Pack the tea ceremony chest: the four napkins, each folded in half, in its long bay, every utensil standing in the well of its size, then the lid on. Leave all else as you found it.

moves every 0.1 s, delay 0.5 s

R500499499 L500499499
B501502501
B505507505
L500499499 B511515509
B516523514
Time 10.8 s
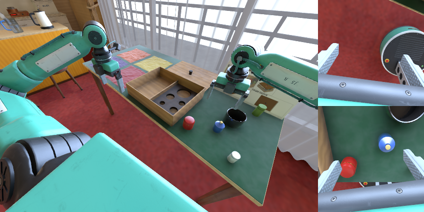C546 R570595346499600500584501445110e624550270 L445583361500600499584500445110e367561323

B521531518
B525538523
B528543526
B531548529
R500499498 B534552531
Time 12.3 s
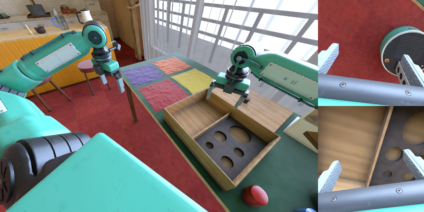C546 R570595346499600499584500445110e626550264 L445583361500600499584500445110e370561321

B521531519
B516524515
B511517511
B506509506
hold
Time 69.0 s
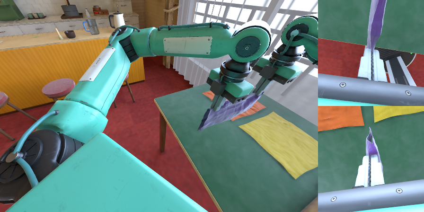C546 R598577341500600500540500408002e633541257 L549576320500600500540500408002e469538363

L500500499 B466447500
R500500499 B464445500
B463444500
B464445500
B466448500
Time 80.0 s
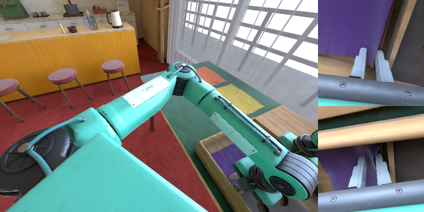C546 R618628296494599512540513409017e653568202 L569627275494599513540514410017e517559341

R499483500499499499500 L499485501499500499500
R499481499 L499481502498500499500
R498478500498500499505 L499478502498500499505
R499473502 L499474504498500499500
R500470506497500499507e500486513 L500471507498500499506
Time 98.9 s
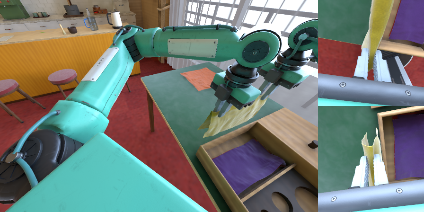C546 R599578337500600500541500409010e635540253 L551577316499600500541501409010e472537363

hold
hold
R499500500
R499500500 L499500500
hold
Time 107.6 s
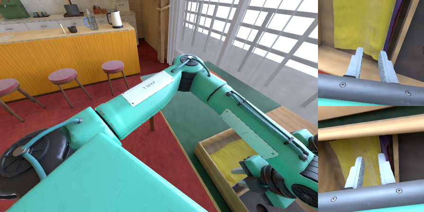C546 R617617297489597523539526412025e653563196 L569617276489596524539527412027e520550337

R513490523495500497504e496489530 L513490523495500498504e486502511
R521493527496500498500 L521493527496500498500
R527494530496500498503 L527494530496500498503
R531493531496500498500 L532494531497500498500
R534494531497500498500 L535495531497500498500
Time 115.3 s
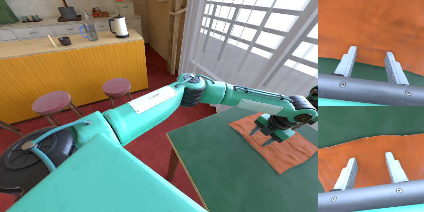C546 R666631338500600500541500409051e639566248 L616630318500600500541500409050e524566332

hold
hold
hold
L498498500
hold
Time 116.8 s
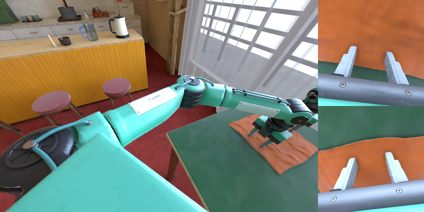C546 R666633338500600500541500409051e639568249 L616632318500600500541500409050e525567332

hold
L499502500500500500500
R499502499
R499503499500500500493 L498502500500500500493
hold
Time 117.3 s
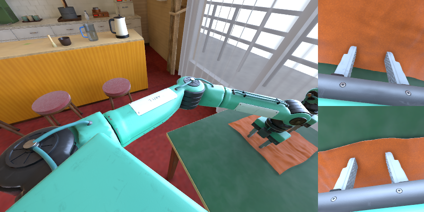C546 R666634338500600500541500409050e639568249 L617633318500600500541500409050e525568332

hold
R499502499
R499502499499500500492 L499502500500500500492
hold
hold
L498501500
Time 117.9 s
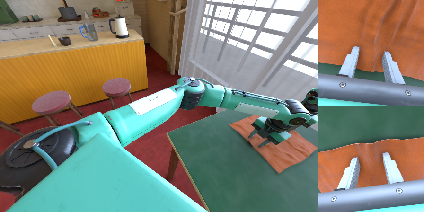C546 R666634339500600501541500409041e640568249 L617633318500600500541500409041e525568332

R499502499500499500494 L498501500500500500493
hold
L499502500
hold
R499502499500500500492 L499502500500500500492
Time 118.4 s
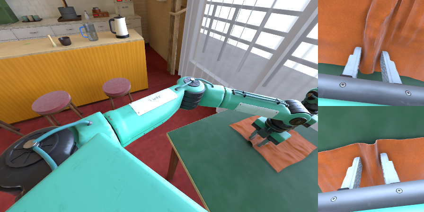C546 R666634338500600500541500409034e639568249 L617633318500600500541500409034e525568332

hold
R499503499 L498501500
hold
R498502499499500500492 L499502500500500500493
hold
hold
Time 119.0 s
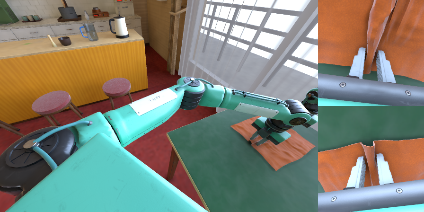C546 R666634338500600500542501409021e640568249 L617633318500600500541500409020e525568332

hold
R499503500500500500494 L499501500500500500493
R499503500500500500494 L499502500500500500493
R499502499500500500495 L498502500500500500495
R499502499500500500495 L498502500500500500495
R499502499500500500495 L498502501500500500495
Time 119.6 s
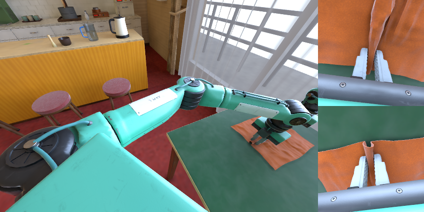C546 R666634338500600500541500409013e639568249 L617633318500600500541500409014e525568332

hold
hold
hold
hold
hold
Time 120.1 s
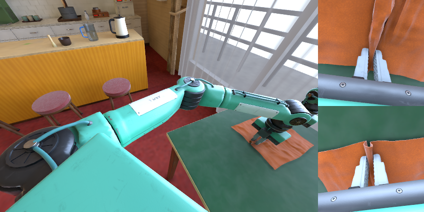C546 R666634338500600500541501409010e639568249 L617633318500600500541500409010e525569332

R499501500 L499500500
R499499500 L499498500
R498497500 L498496501
R498494500500500499500 L498493501500499499500
R498491500 L498492500
R498490500 L498491499
R498490500 L499490499
R498489500499500500500 L499489499
R498487500 L499487499
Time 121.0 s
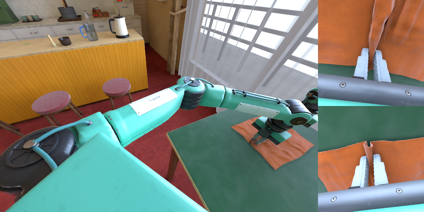C546 R666634338500600500541500409010e639568249 L616633318500600500541500409010e525568332

R498485500 L498485500
R498482500 L498482500
R498480500 L498481500
R497478499 L498478500
R497475499 L498476500e502485499
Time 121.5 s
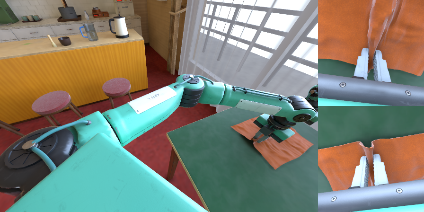C546 R665630339500600500541500409010e639566249 L616628318500600500542500409010e524566333

R497472499 L497473499
R496471499 L496471499
R496469499 L496469499
R496468498 L496469500
R495468498 L495469499
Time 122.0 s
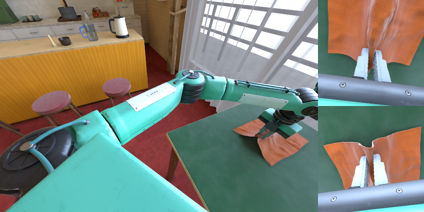C546 R665621339500600499541499409010e640562249 L616619318500600500542500409010e524562334

R493470499 L493470499
R487470499 L487471498
R481471498 L481471498e488484510
R474471498 L473471498
R468472498 L467473498
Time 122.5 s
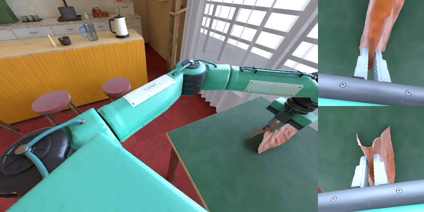C546 R664605339500600499541499409010e640554248 L615604318500600500542500409010e523553334

R464476498 L464477498500500501500
R463481498 L463480499
R464486498 L464486498
R466490499 L465491499
R467493499 L467493499e476496515
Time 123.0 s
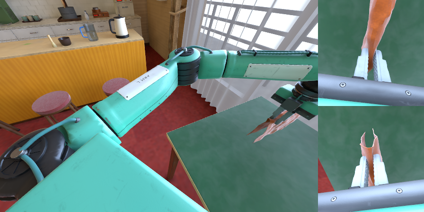C546 R657591338500600499541499409010e640548247 L608589317501600500542500409010e517545339

R467494500500499500500 L467494499
R468494500 L468495499
R469495500500500500500 L469496499
R471496500 L470496500
R472496500 L471496500
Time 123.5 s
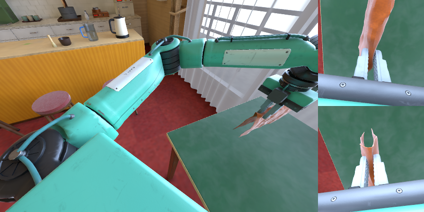C546 R639582337500600499541499409010e640544246 L590580316501600500542500409010e504541349

R473497500 L473497500
R474497500 L475498500
R477498500 L477498500
R480498499 L478498500
R481498499 L481498499
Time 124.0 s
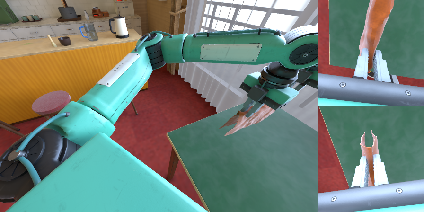C546 R623579337500600499542499409010e639543248 L574578316500600500542500409010e492540356

R483498500 L483498499
R485499500 L485499500
R487499500 L487499500
R489499500 L489499500
R491499499 L490499499
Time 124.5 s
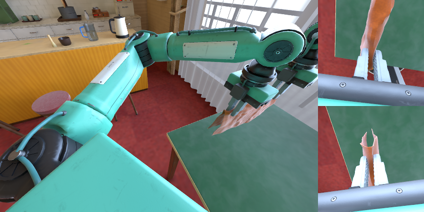C546 R610578338500600499542499409010e637542251 L561577317500600500542500409010e482541360

R492499499 L491500499
R492499499 L493499499
R493499500 L494499499
R495499500 L494499499
R497499499
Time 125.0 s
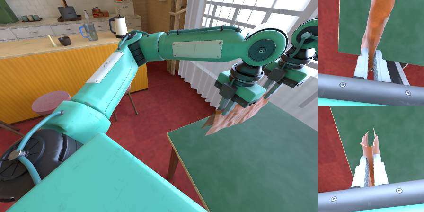C546 R603578338500600499542499409010e636542253 L554577317500600500541500409010e476541362

R498499499501500499500
hold
R500499499
hold
hold
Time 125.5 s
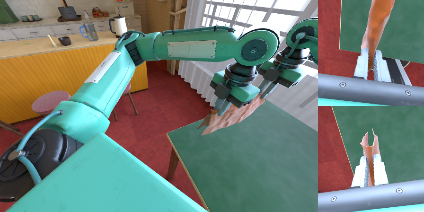C546 R599578338500600499542499409010e635542254 L551577317500600500542500409010e473541363

R500499499
L500500499
hold
hold
hold
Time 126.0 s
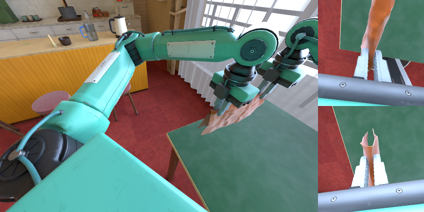C546 R599578338501600500542499409010e635542254 L550577317500600500542500409010e473541363

hold
B498498500
B495493500
B490486500
B486480500
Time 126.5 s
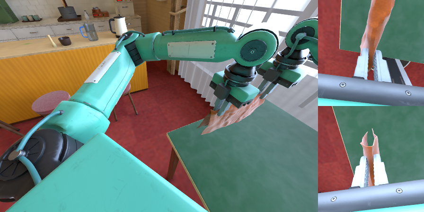C546 R599578338501600500542499409010e635542254 L551577317500600500542500409010e473542363

B481474500
B477469500
B473464500
B470459500
B467455500
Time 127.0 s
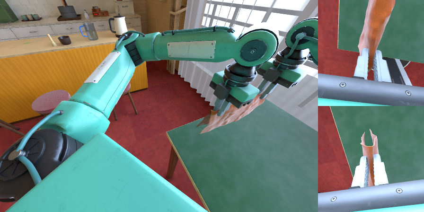C546 R599578338501600499542499409010e636542253 L551577316500600500542500409010e473541362

R501499498 B464451500
B462448500
B460445501
B458443500
B457441500
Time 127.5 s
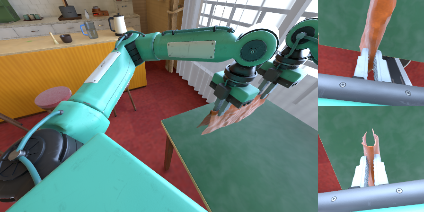C546 R599578338501600500542499409010e635542253 L551577316500600500542500409010e473541363

B457441500
B457441500
B457442500
B458443500
B459445500
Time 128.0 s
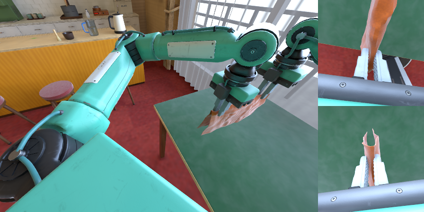C546 R599578338501600500542499409010e635542254 L551577316500600500542500409010e473542363

B461447500
B464450500
B467454500
B470458500
B473463500
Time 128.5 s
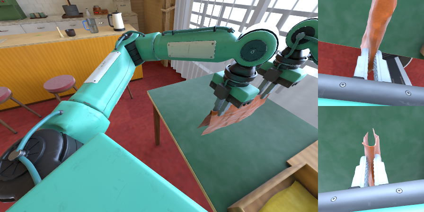C546 R599578338501600500542500409010e635542254 L551577317500600500542500409010e473542363

B476468500
B480474500
B485480500
B490486500
B494492500
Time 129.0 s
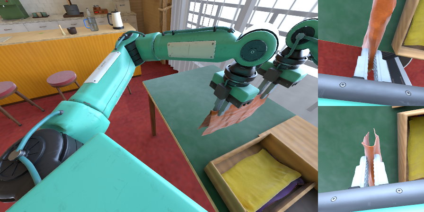C546 R599578338501600500542500409010e635542255 L551577317500600500542500409010e473542363

hold
hold
hold
hold
hold
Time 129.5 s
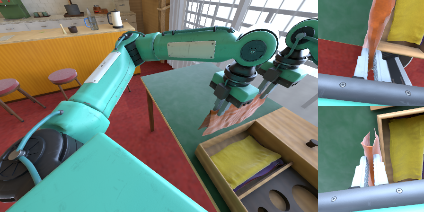C546 R599578338501600500542500409010e635542255 L551577317500600500541500409010e473542364

hold
hold
hold
hold
hold
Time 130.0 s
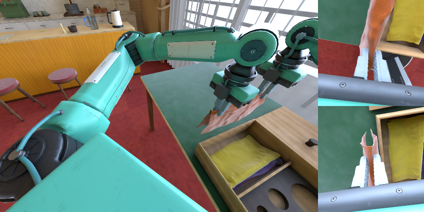C546 R599578338501600500542499409010e635542254 L551577317500600500542500409010e473542363

hold
hold
hold
hold
hold
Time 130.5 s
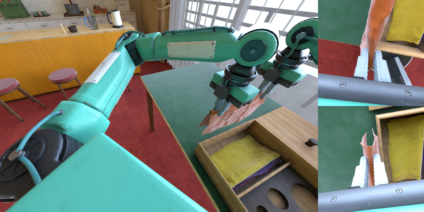C546 R599578338501600500542499409010e635542254 L551577317500600500542500409010e473542363

R501499495 L501499495e502496499
R502499490e504495492 L502499491e505491497
R503499488e505492489 L503499489e504489497
R503499488e505492490 L503499489e505491496
R503499489 L503500489e506494497
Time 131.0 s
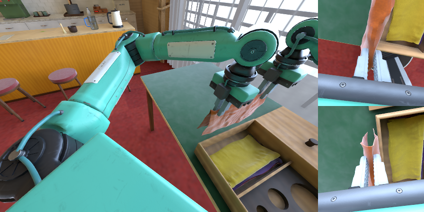C546 R599578338501600500542499409010e635542254 L551577317500600500542500409010e473542363

R503499489 L503500489
R504499489 L503500490
R503500489 L503500490
R503500490 L503501490
R503502491500499501500 L502502490
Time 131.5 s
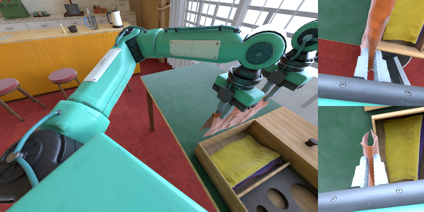C546 R601578334501600500541500409010e637539250 L552577313500600500541500409010e475537362

R503507491 L502507490
R503513492500500500500 L503513492
R502517494 L502518494
R500520497 L500520497
R499521499 L498520499
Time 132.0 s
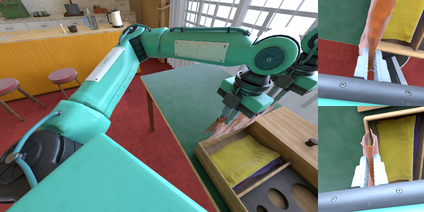C546 R603578328501600500541500409010e640539245 L554577308500600500542500409010e479536360

R499521500 L498521500
R499521500 L499521500
R499521499501500500500 L499521498
R501520494503500501500 L501520494502500501500
R504519490505500502500 L503519489504500502500
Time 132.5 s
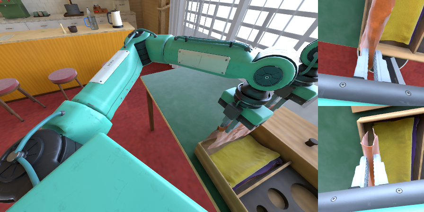C546 R604586325500600500542500409010e643543241 L556585304500600500542500409010e482539360

R506517486506500502500 L506518486505500502500e523500490
R506516485506500502500 L506517485506500502500
R506515485505500503500 L505515485506500502500
R506514485505500503500 L505514485505500503500
R506513485505500502500 L506513485505500503500
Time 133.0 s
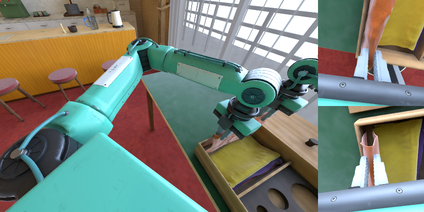C546 R605598324499600501542501409010e645550239 L556596304499600501542501409010e484546360

R506512485505500502500 L505512485505500502500
R505512485505500502500 L505511486505500502500
R505512487505500502500 L504511487505500502500
R505511488505500502500 L504512487505500502500
R504510489504500502500 L504511488504500501500
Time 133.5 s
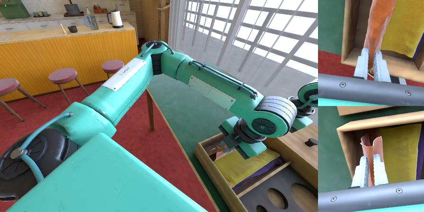C546 R608607317494599512542513410010e650556226 L559606296495599511541513410010e496546355

R504509490504500502500 L503510490504500501500
R503509491504500501500 L502508491503500501500
R503507491503500501500 L503507491503500502500
R503506491503500501500 L503507491503500502500
R503505491503500501500 L502506491503500501500
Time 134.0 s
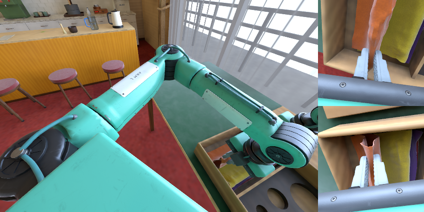C546 R611614310490597521541523412010e652562213 L563613289490597521541523412010e508547348

R503505492502500501500 L502504492502500500500
R501504493502500501500 L501504493502500500500
R502504493 L501504493
R502503494502500500500 L502504493501500501500
R502502494 L502503493501500501500
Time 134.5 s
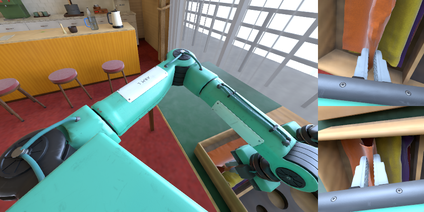C546 R614619305488595527540530413010e653564203 L565618284487595527540530413010e516548341

R501501496
hold
R498499500500500500500
hold
hold
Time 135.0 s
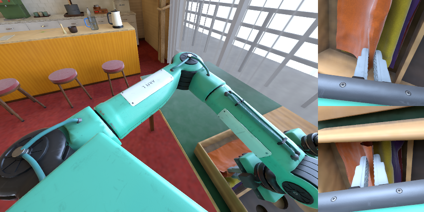C546 R615621301486594531540534414010e653566197 L567620280486594530539533414010e521550337

hold
R499499500500500500515 L499499499501500500515
hold
hold
L498500500
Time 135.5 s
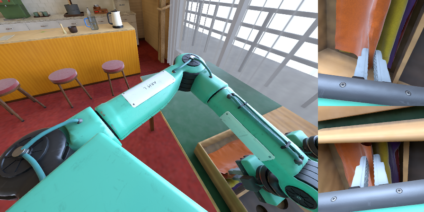C546 R616622300486594531539534415010e653566195 L567621280486594531539534414010e521550336

hold
hold
L499499500
hold
hold
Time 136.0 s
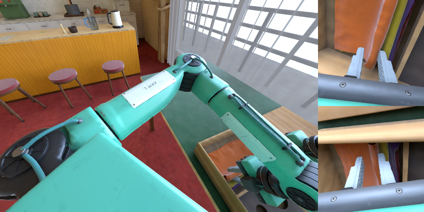C546 R616622300486594531539534415025e653566195 L567621279486594531539534415025e522550336

hold
hold
R498499500
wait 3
R499495499 L500495498499500500500
R500490497499500500500 L500491497
R500488496 L500489497499500499500
R500488496499500499500 L500489496499500499500
R500488496498500499500 L500488497498500499500
R501487496498500499500 L500487497498500499500
R501487497498500499500 L500487497498499499500
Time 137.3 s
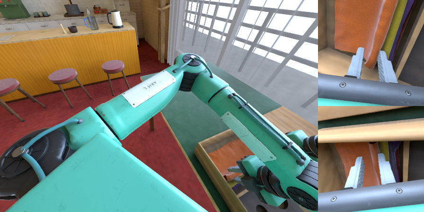C546 R616621300486594531539534415025e653566195 L567620279486594531539534414025e522550336

R501486497498500499504 L500486497497499499503
R501485498497500498500 L500485499496499498500
R501484499496499498506 L498484502496499498500e491493508
R501483501495499498500 L496481506495499497500
R502482501495498497509 L494478510494498496505
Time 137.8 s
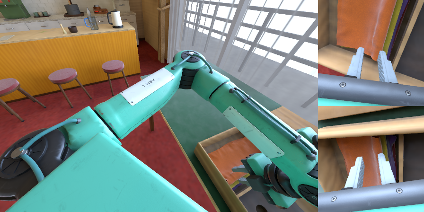C546 R617615298487595528540531414025e653564195 L568614277487595528540531413025e521547336

R502482502495497496500 L492476515493496496500
R502482503494497496508 L490476519493495496503
R502485502494497497500 L489479523494496496500
R501488500495496497508 L488483526495496497500
R498491496496495497500 L487486529496495498500
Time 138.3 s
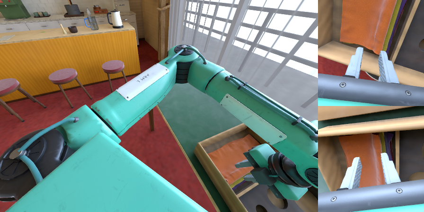C546 R618607298489597521542524412044e653560198 L568605279491598520543522412033e517544340

R495493494496495497508 L487488532497494498505
R492494493496494498500 L487490536497494498500
R490494492496493498507 L486491539497494499503
R488494492497493497500 L485492542497494499500
R486494491497493498507 L485492544498493499503
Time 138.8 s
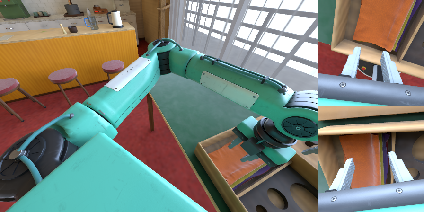C546 R620600299494599512549513414060e653556204 L563595290496600508551509414036e502543351

R484495490497493498500 L485493546498493499500
R485496491497492498506 L484494547499493499500e462503510
R487497493497492499500 L483495548499493499500e462501508
R490497495498493499504 L482495547499494499504
R493497497499494499500e500497503 L480495545500494500500
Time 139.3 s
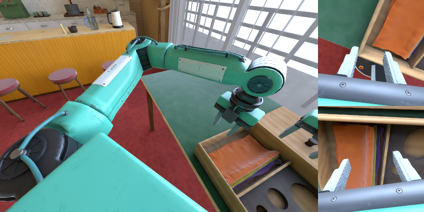C546 R615597295498600505559505420082e653554207 L556590311499600502560502420047e482545361

R497498498500495500504e500497500 L478496543500495500500
R499499499500495500500 L477496541500495500500
R499500500500495500504 L475497540501495500503
R499499501500496500500 L473497537501495500500
R499499500500496500503 L471498535500496500500
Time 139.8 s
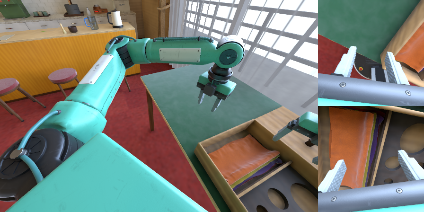C546 R609595291500600500570500428092e653553209 L547587336500600499569499428051e462546366

R499499500500496500500 L469499533500496500500e469503498
R499499500500496500500 L469500531501496500503e472502497
R499499501500497500500 L469500529501497500500e473503496
R500499501500497500504 L470501527500497500500e473502495
R500498501500497500500 L471500524500497500500e476502495
